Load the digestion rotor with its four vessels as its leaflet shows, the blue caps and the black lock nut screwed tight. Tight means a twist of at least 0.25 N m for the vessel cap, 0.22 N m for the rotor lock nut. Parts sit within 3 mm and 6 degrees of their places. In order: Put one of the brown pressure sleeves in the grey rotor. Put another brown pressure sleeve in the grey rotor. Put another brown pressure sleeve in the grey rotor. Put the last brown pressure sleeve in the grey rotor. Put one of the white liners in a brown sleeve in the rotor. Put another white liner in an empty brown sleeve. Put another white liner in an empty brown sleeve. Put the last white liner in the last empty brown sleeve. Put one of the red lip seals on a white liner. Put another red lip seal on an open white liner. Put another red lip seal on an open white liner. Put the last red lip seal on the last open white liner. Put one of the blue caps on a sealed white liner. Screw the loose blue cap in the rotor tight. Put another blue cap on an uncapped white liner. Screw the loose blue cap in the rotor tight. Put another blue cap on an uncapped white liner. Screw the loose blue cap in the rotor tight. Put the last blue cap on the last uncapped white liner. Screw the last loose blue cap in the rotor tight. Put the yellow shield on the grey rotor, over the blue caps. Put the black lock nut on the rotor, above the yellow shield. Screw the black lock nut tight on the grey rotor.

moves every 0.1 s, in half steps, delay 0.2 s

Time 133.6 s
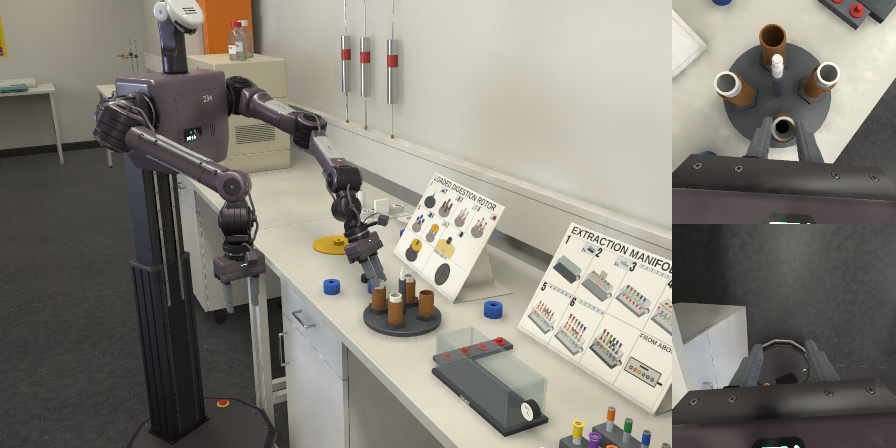C519 R441668605500600500416500446053e377562620 L525677655538589476448500415029e478589741

hold
hold
hold
hold
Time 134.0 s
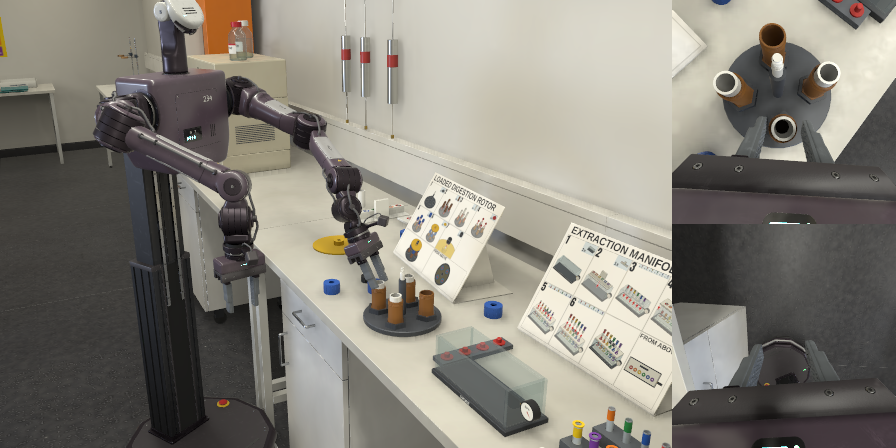C519 R441668605500600500416500446053e377562620 L525677655538589476448500415044e478590741

hold
hold
L499496507
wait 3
L496478506500498500509
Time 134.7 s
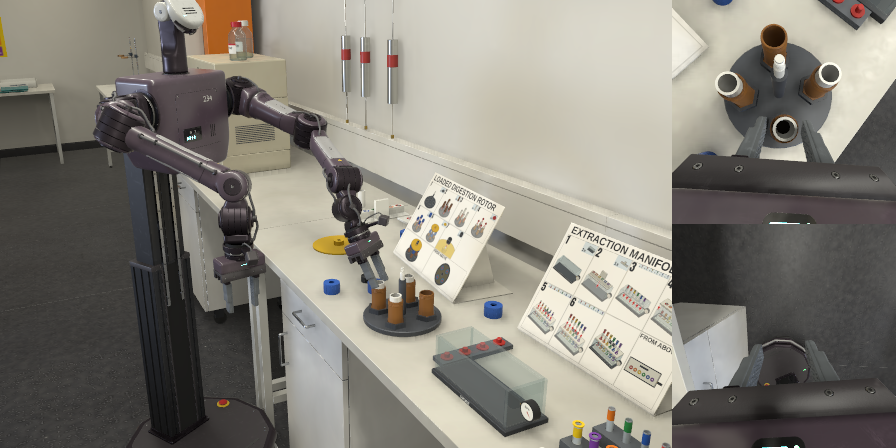C519 R441668605500600500416500446053e377562620 L525677655538589476448500415044e478589741

L496460515500496500500
L499460547500488500500
L500474585501480502500
L502482606502474504500
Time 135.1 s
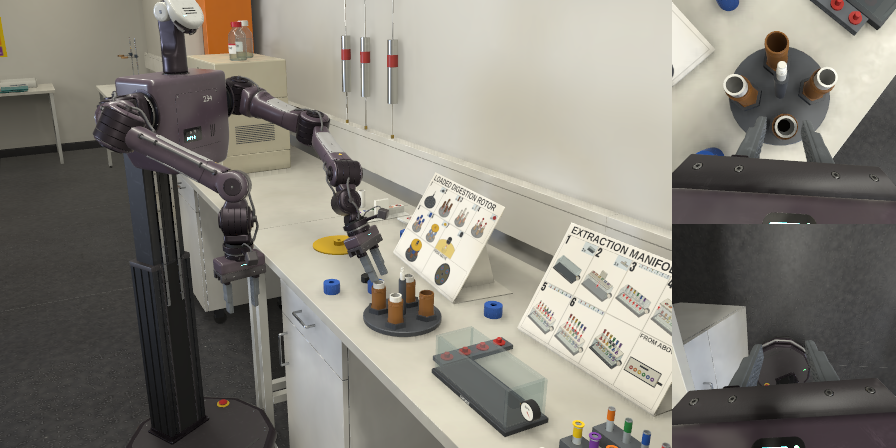C519 R441668605500600500416500446053e377562620 L525671659540589478452500413044e482587746

L500490614502472504500
L498496615502470504500
L498500615502470504500
L498502615502472504500
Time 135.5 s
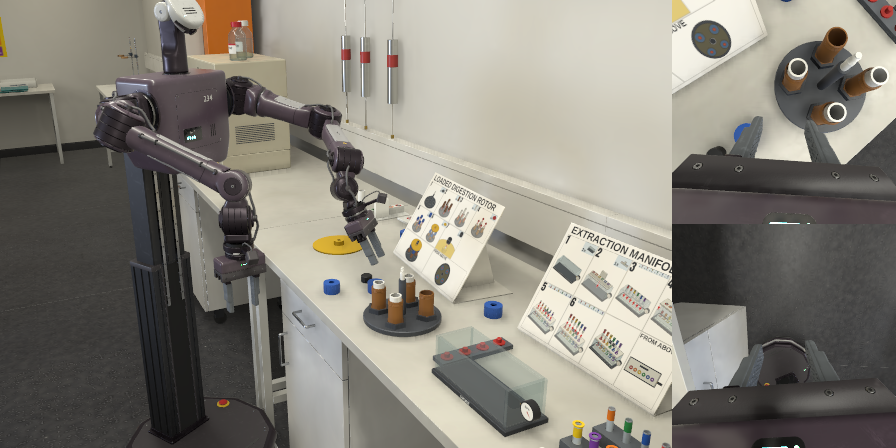C519 R441668605500600500416500446053e377562620 L525668683541590487471500404053e490587765

L499502617502472504500
L500502616500470504500
L499502617502470504500
L498500615502472504500
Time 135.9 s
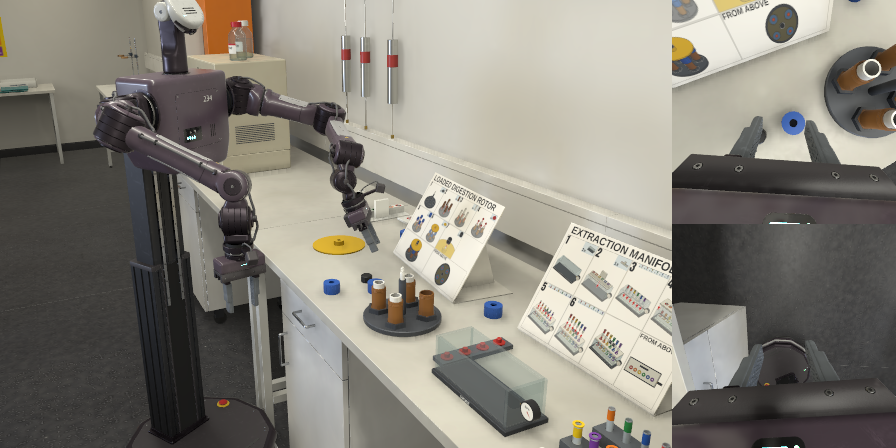C519 R441668605500600500416500446053e377562620 L526669707541591496492499400053e492588783

L499500613500472504500
L500500614500472504500
L498498615502472504500
L499496613499470503500
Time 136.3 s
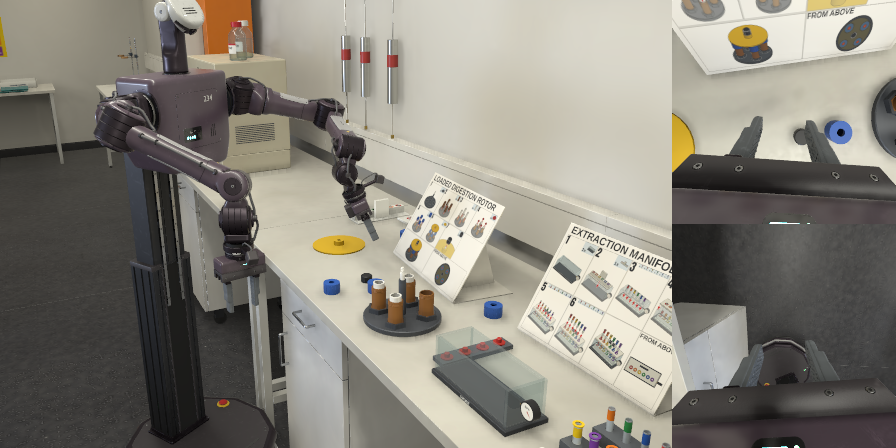C519 R441668605500600500416500446053e377562620 L526669732538592505513500401053e491586801

L498496611499470503500
L499496613499472503500
L499494610499472503500
L498494611499472503500
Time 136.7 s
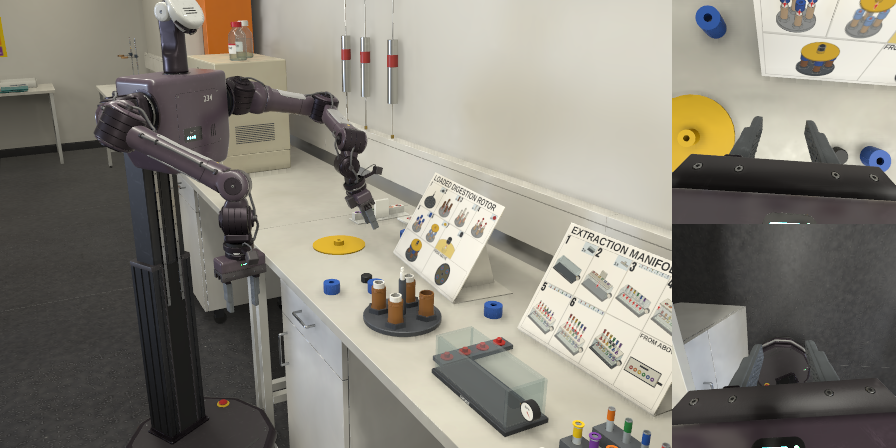C519 R441668605500600500416500446053e377562620 L526668757535593512535499406053e485582818

L498494611499472503500
L499494613499472503500
L499492610499472503500
L498492611499472503500
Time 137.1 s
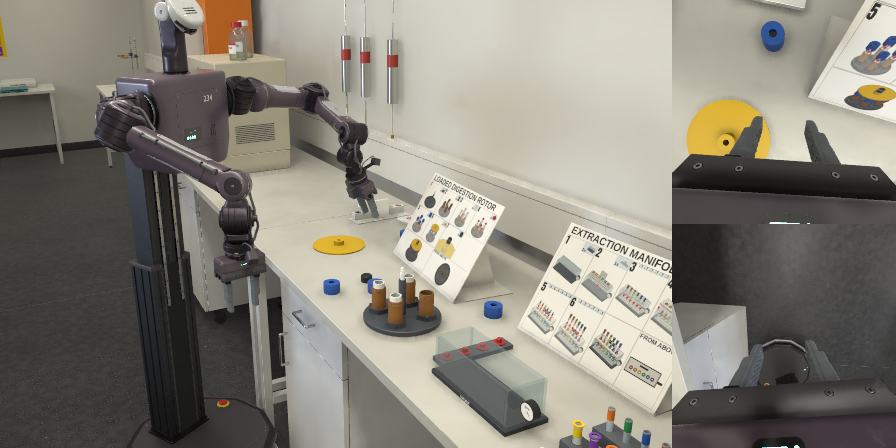C519 R441668605500600500416500446053e377563620 L526667782530594518554499416053e476576832

L497492609499472503500
L497494609499472503500
L497494609498472501500
L497494609498472501500
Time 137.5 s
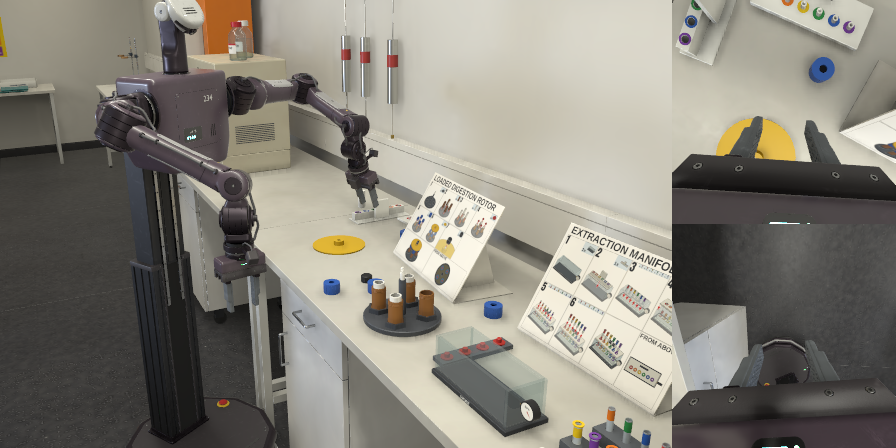C519 R442668605500600500416500446053e377563620 L526666806523595523571500429053e467569842

L495494610496472502500
L495494610496472502500e472490521
L494496608499472503500e475490513
L495496606498472501500e482490509
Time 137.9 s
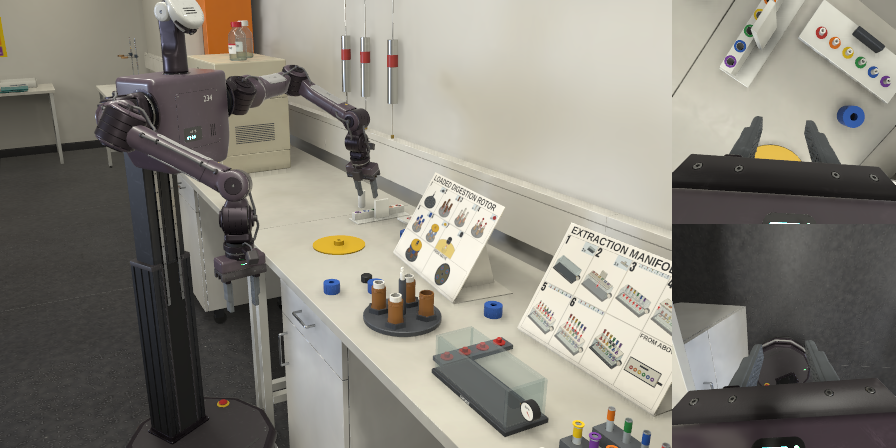C519 R442668605500600500416500446053e377563620 L526665833516595525586500449053e458564848

L492496609498472501500
L492496609498472501500
L493498606498472501500
L494498608498472501500
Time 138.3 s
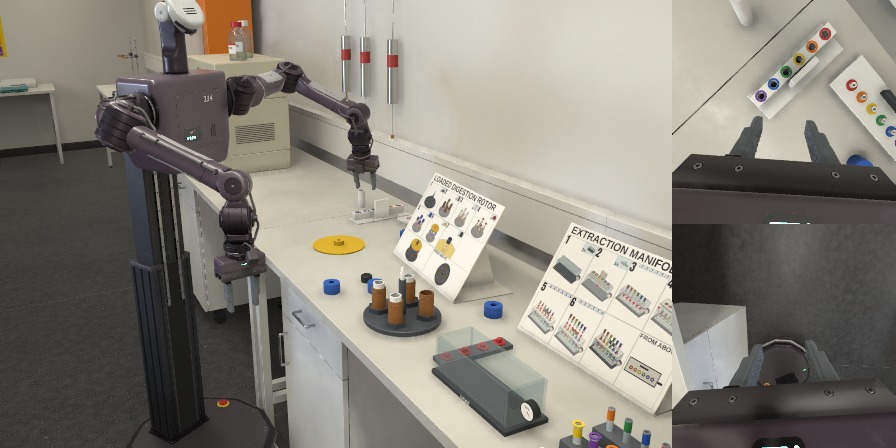C519 R442668605500600500416500446053e377563620 L525665857509596526595500468053e455561849

L493500606497472499500
L493504606497472499500
L492508605498472501500
L492514600498474501500
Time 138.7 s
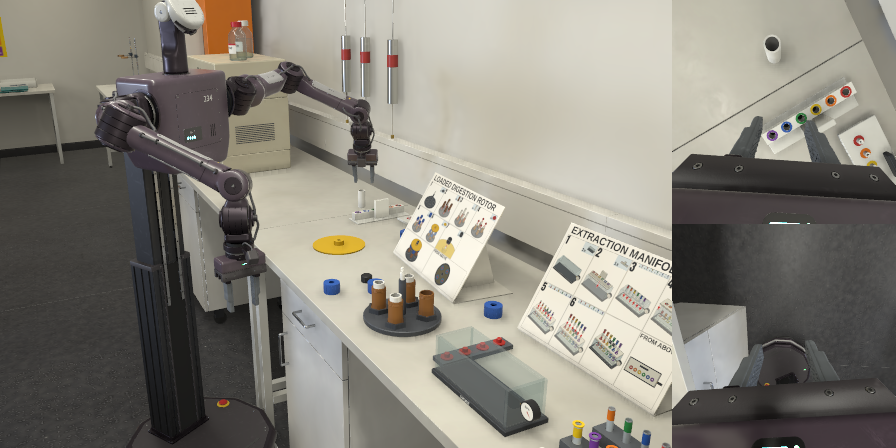C519 R442668605500600500416500446053e377563620 L524666878504597526599500487053e457563848

L493520593497474499500
L494530581499482498500
L497540569
L496538545e535578453
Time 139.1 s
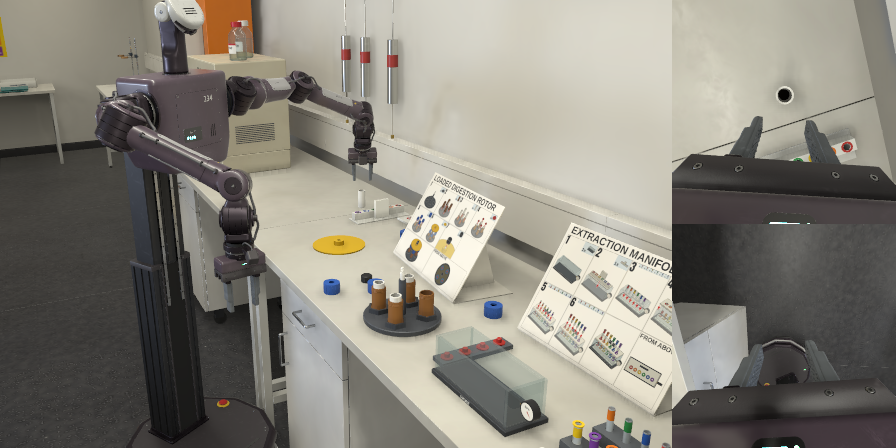C519 R442668605500600500416500446053e377563620 L523671899499597523600500505053e468573841

L496532520e514556470
L495518507
hold
hold
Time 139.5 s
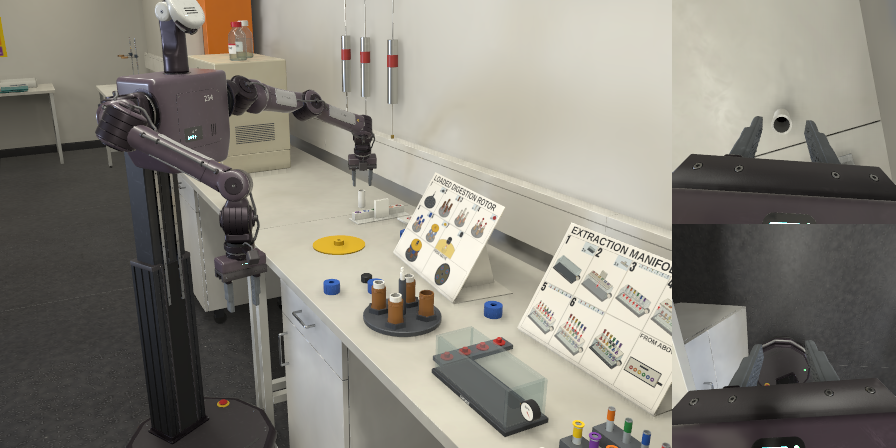C519 R442668605500600500416500446053e377563620 L523679905499597524600500505053e472586834

L497498499
hold
hold
hold
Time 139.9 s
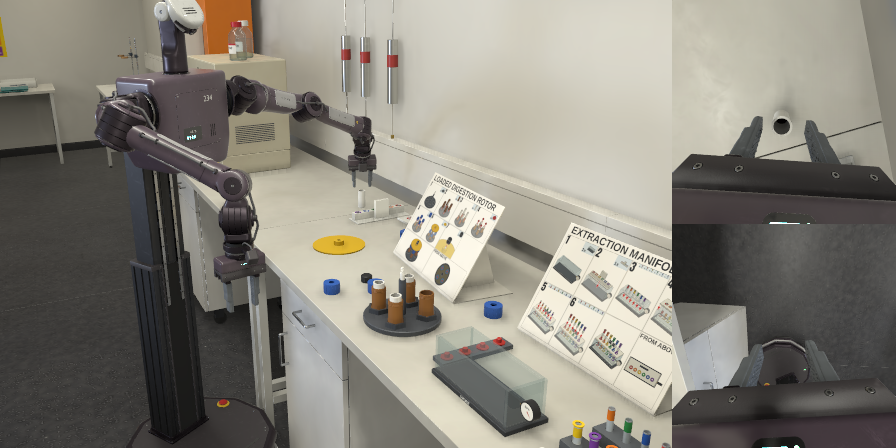C519 R442668605500600500416500446053e377563620 L524679905499597524600500505053e472586834

hold
L491510496
L489522492
L492526493
L495520498
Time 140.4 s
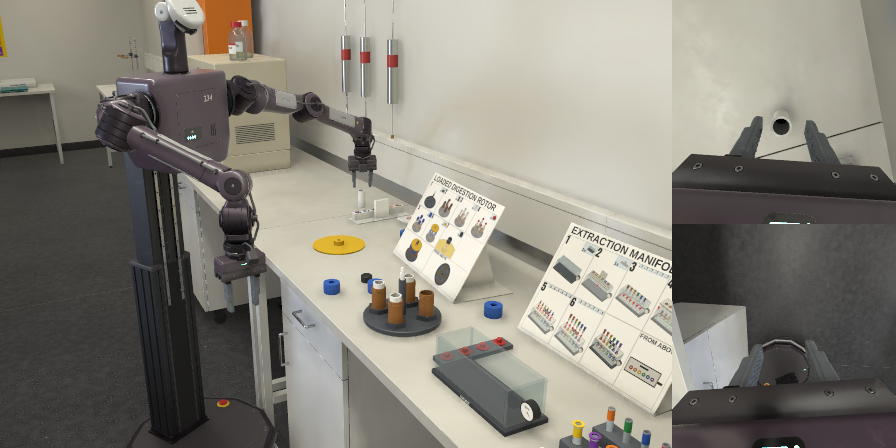C519 R441668605500600500416500446053e377563620 L523681905499597524600500505053e472587834

L496512497
hold
hold
L493496499500500500460
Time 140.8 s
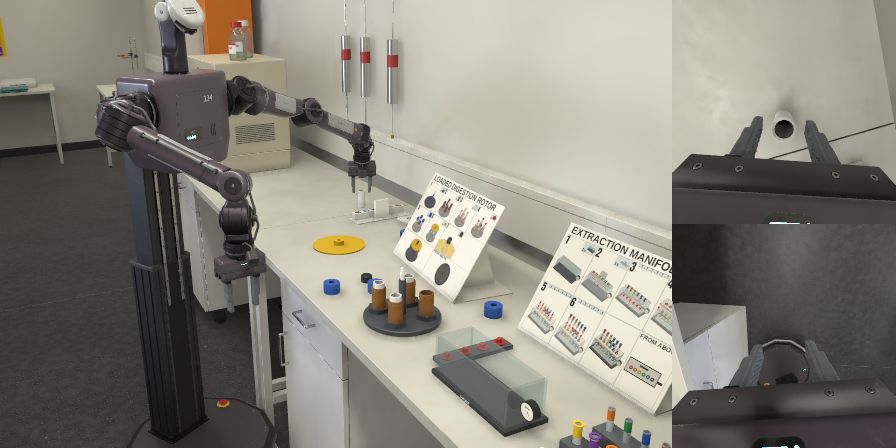C519 R442668605500600500416500446053e377563620 L523685904499597524600500505053e472591833

L493496499500500500460
L495496498500500500460
hold
L496498497500500500460
hold
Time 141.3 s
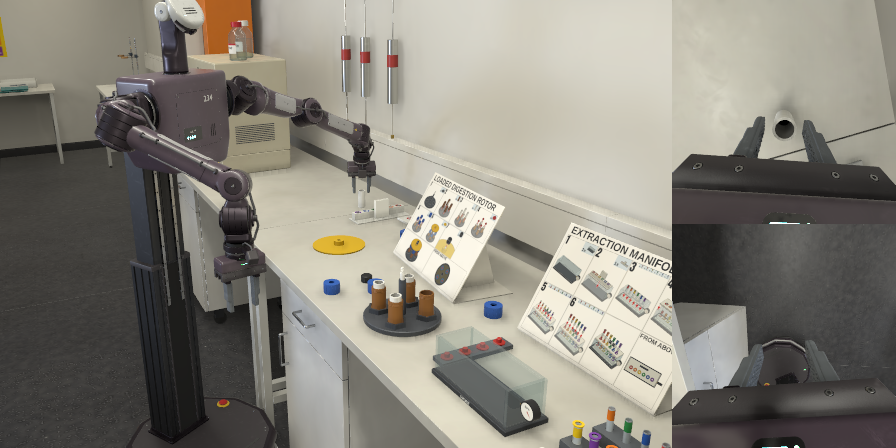C519 R441668605500600500416500446053e377563620 L523685904499597524600500505032e472591833

L495494498
L496476497501504497500e502462517
L498454496501508497500e497434530
L500430487500512500500e487418536
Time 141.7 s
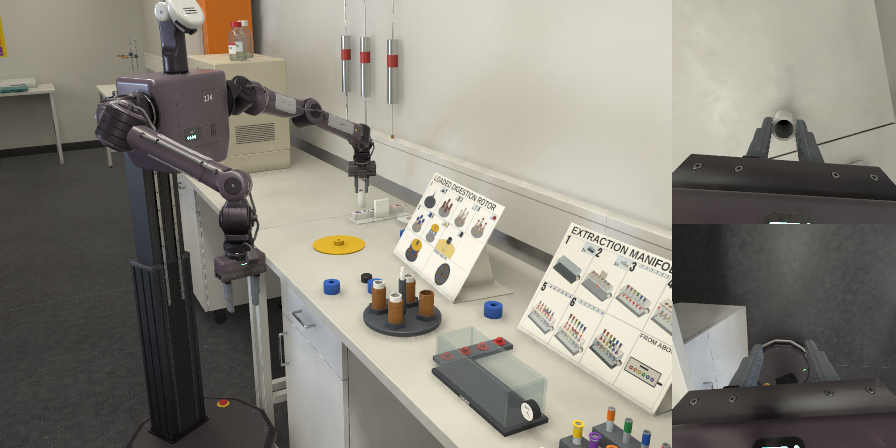C519 R442668605500600500416500446053e377563620 L523684904499597524600500504028e471587834

L501418470498518501500
L505414453498520501500
L512418436498522501500
L519428423500522500500
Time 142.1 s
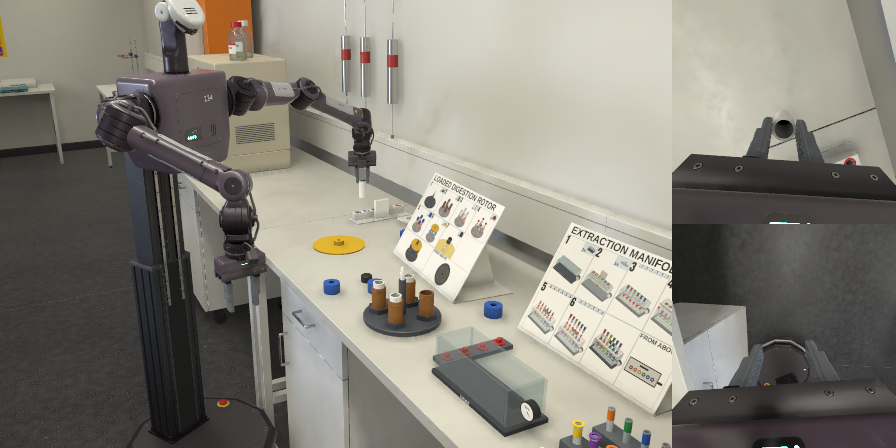C519 R442668605500600500416500446053e377563620 L524669900502597524600500493028e464569844

L523440417500522500500
L524452410500524500500
L523460403500524500500
L518472399498522501500
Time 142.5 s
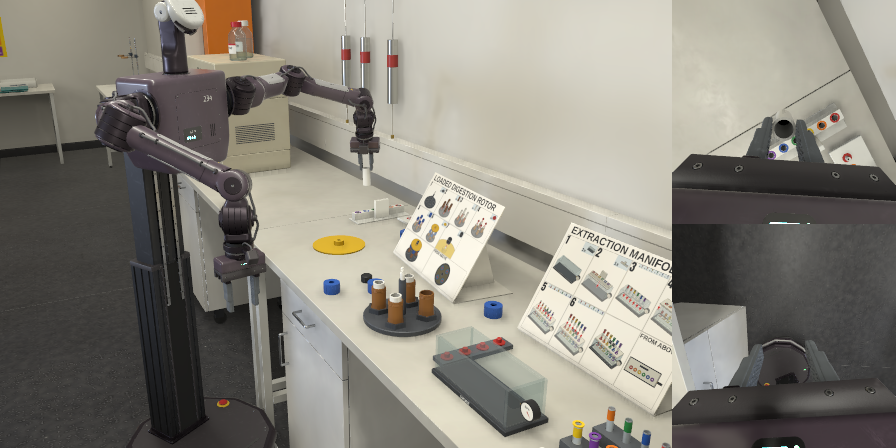C519 R441668605500600500416500446053e377563621 L529654883506597524597500476028e456563849

L513482397498522501500
L509492394500522500500
L503502395500522500500
L499510395500522500500
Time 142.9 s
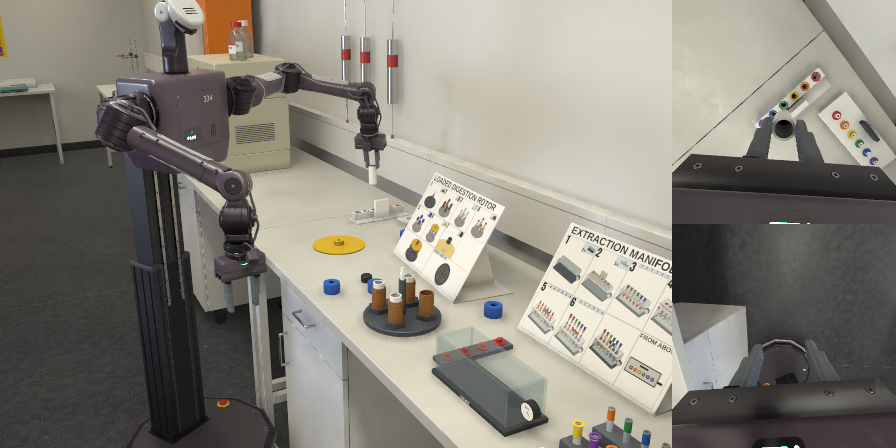C519 R442668605500600500416500446053e377563620 L533649861510597522591500460028e455562849

L497516396500522500500
L493522398498522501500
L491526397497522499500
L489530398499522498500
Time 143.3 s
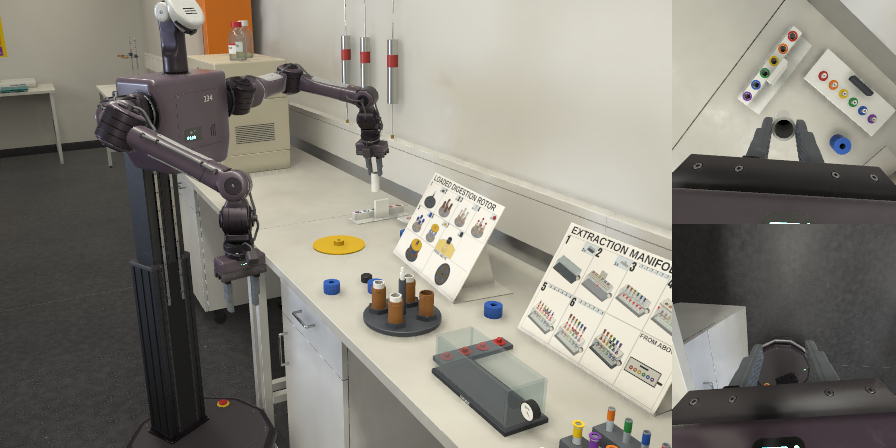C519 R442668605500600500416500446053e377563620 L534652838513597521583500445028e458564848

L485530400500522500500
L483528399500522500500
L481524400500522500500
L478518399498522501500
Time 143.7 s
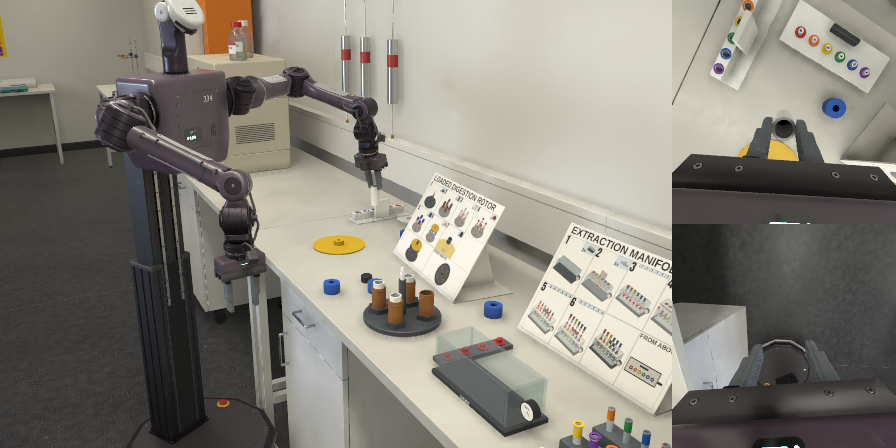C519 R442668605500600500416500446053e377563620 L532659816517597518573500431028e464567844

L475514398498524501500
L473508397500524500500
L468500397500522500500
L467492398500522500500e542518454
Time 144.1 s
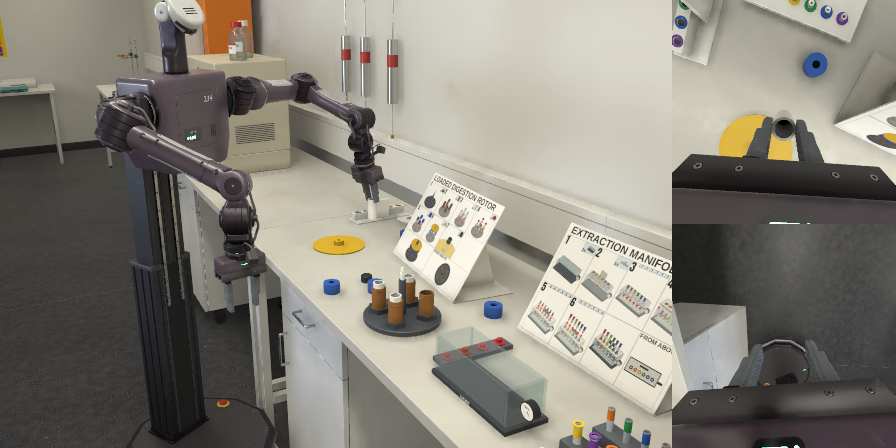C519 R442668605500600500416500446053e377563620 L527663793519597514560500420028e472572837

L464486402500522500500e540518451
L462478403499522498500e537518450
L457474405500522500500e539512444
L457470405500522500500e545486437
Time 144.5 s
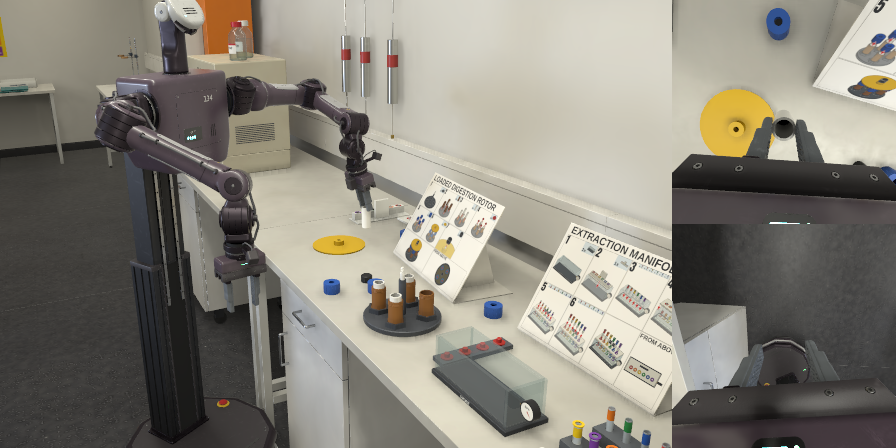C519 R442668605500600500416500446053e377563620 L520662771521597511545500411028e479576828

L458470407500522500500e545468430
L461470414500516500500e542462427
L463474427500510500500e536462428
L473478446e524472441
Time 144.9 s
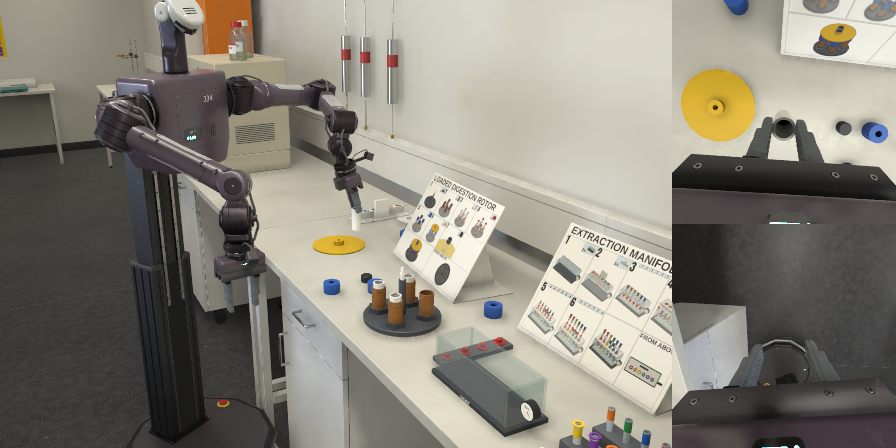C519 R441668605500600500416500446053e377563620 L512656750523597507530500405028e488571814

L480484465e517482453
L489492483e509492473
L496498496e504500487
Le503500492
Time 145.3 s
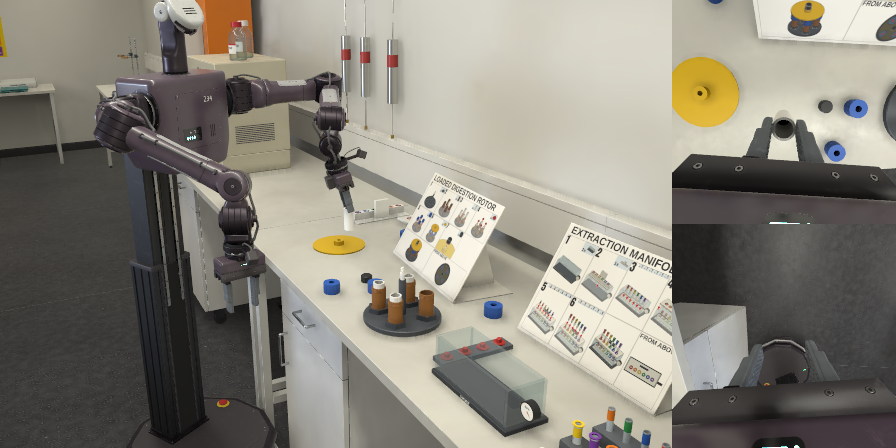C519 R441668605500600500416500446053e377562620 L506652739524597507527500404028e492566805

hold
hold
hold
L496498502
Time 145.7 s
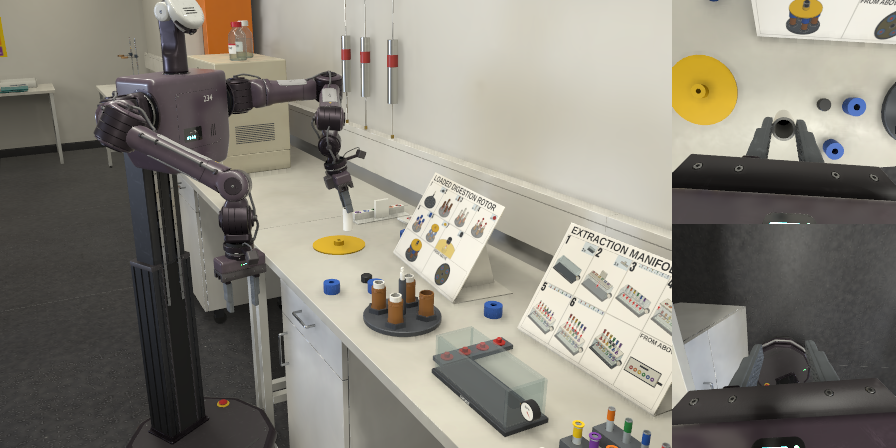C519 R441668605500600500416500446053e377562620 L507652739524597507527500404028e492566805

B501499501
B504496503
B508492505
B513488508
B517483511
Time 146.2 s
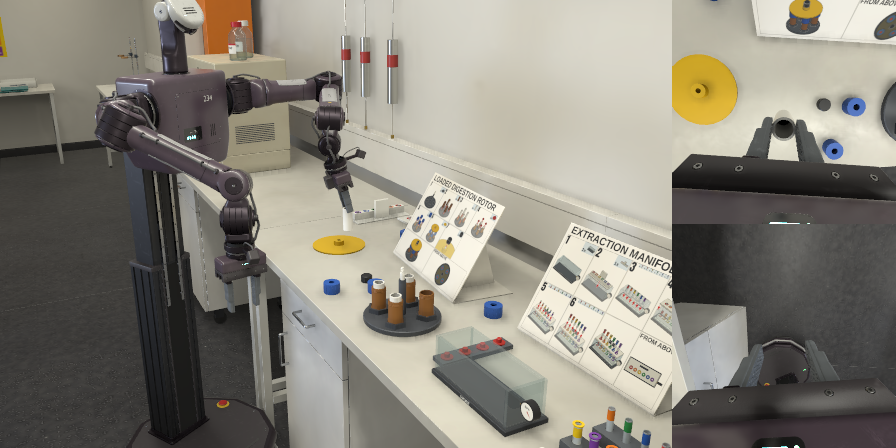C519 R443667604500600500416500445053e379562618 L507652739524597506528499404028e492566804

B521479514
B525476516
B529472518
B533469521
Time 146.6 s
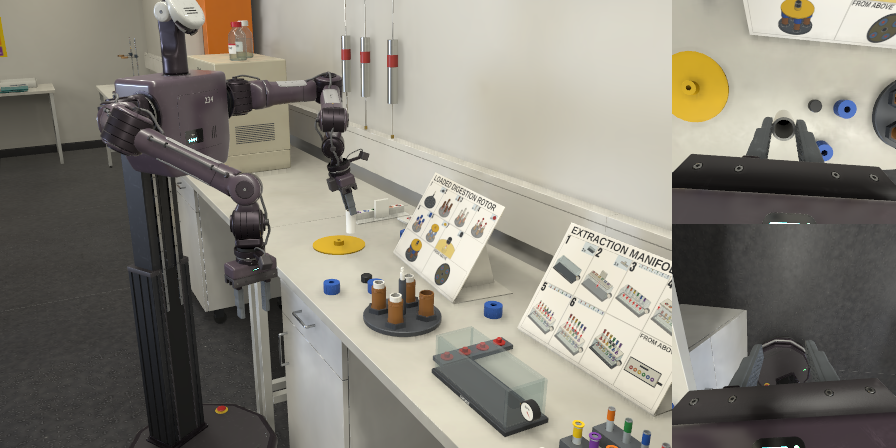C519 R451668594500600500419500442053e386563606 L510652731523597508532500405028e492566796

B536466523
B539463524
B541461526
B544459528
